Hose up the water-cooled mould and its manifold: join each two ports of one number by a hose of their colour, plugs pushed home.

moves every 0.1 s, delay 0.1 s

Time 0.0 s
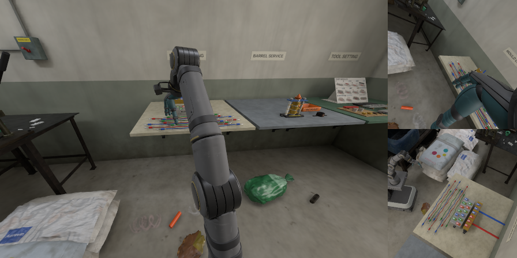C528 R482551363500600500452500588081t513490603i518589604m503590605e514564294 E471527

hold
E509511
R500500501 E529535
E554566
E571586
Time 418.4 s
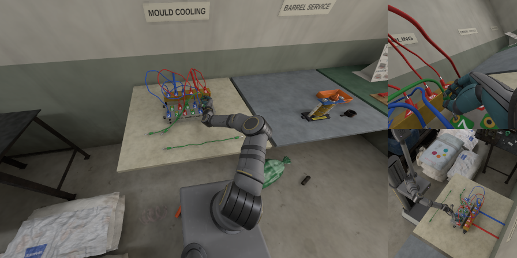C552 R519646428446521582579480557007t513529604i522549606m505547605e562600322 E491552

hold
R499505500t503521492i497490497m500489495
R499509500t504528486i496486495m499486492
R499512501t505529485i496485494m499485491
R499512501t505530485m497483491
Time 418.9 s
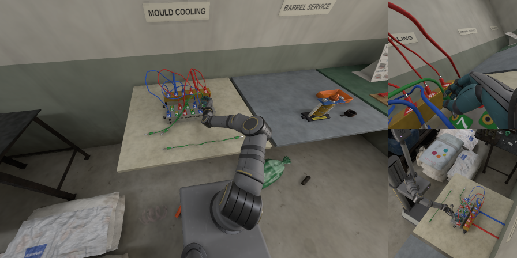C552 R519647427446521582579480558007t513529604i521549606m507547605e562601323 E491552

R499510501t504531483i495484493m496482489
Rt504534481i494481492m497481488
Rt505537477i494479490m498479487
Rt506538476i495478489
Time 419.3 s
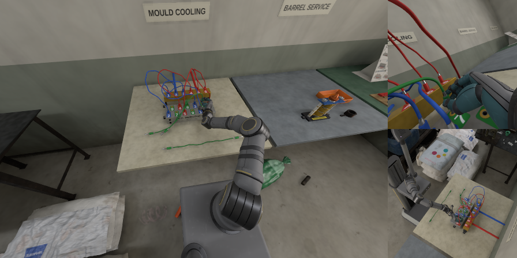C552 R519650428446521582579480557006t514530604i521550606m505547605e561602323 E491552

Ri492480491
Rt504537478i492477489m499480488
R499501501t502528486i495483493m499486492
R499499501t500510496i495494497m500498497
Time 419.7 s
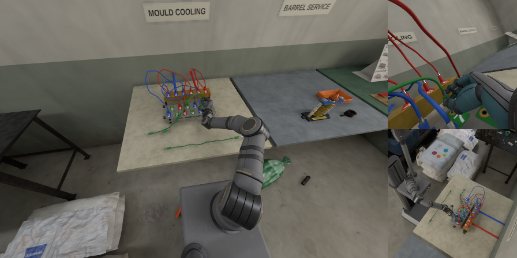C552 R519650428446521582579480557005t515530604i524549606m505547605e561602323 E491552

R499495502498500503500t498496501i497503499m500506500
R499491503496500506500t498494501i497505499m498507500
R499489503494501508500i499504499m499507500
R498489502493501509500t500496500i499503500m499504500
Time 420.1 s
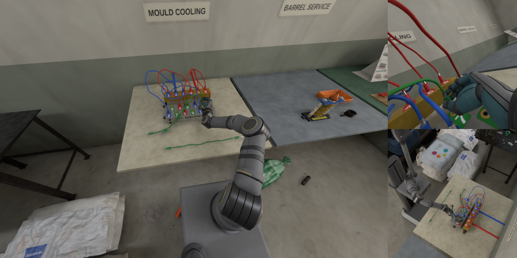C552 R519649428446521581580484558012t512527605i521551605m506552605e562601323 E491552

R498490502493501509500t500499499m500501500
R499490502494501508500
R499493502496500506500t500501500m500499500
hold
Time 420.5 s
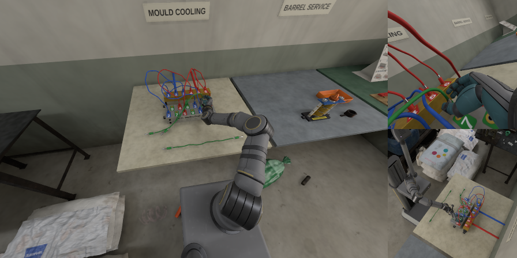C552 R518645428444522580582497558018t512524604i520554605m505555605e563598321 E491552

R499499501
hold
hold
Rt500505500i500495500m500496500
hold
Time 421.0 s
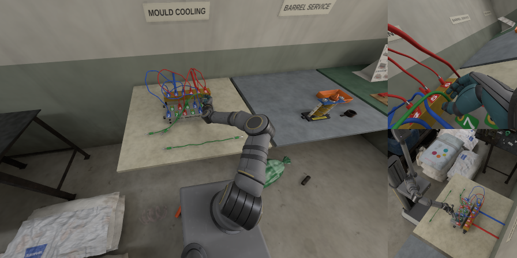C552 R518644428444521580582500558017t512525605i520554605m505554605e563597321 E491552

Rt500505500i500495500m500496500
Rt500505500i500495500m500495500
Rt500505500i500495500
Rt500505500i500495500m500495500
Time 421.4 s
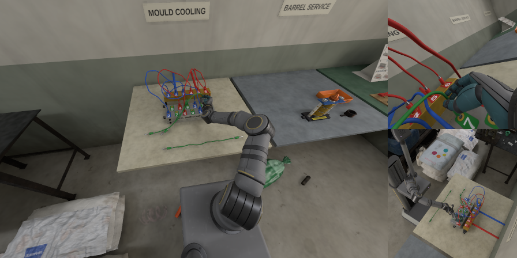C552 R518644428444521580582500558005t512530605i520548606m505549605e563597321 E491552

Rt500506500i500494500m501500500
Rt500507499i500493499
Rt500503499i500492498m500501499
Rt500513496i498493498m499494498
